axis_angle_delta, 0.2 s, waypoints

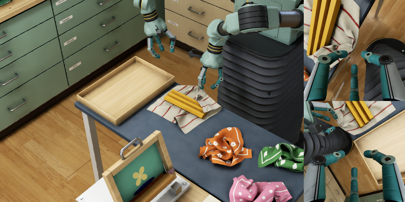R 402 -270 140, -6 34 -94, 46 -83 -33, 54, tips 0 -35 146, 30 18 147, -30 17 147. L 355 -80 30, 30 0 -95, -48 -86 -15, 39, tips 0 28 147, 24 -14 147, -24 -14 147. Base. Camera 1609 851 1324, -53 -53 -66, -68 74 -5

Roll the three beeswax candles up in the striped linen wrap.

right position: 0.0 0.0 0.0; rotation: 0.21 0.97 0.10 0.1; gripper: 5.4; thumb: 0.0 0.0 0.0; index: 0.0 0.0 0.0; middle: 0.0 0.0 0.0
left position: 0.3 1.4 1.7; rotation: 0.04 1.00 0.01 5.8; gripper: 4.0; thumb: 0.0 0.0 0.0; index: 0.0 0.0 0.0; middle: 0.0 0.0 0.0
base: 0.0 0.0 0.0
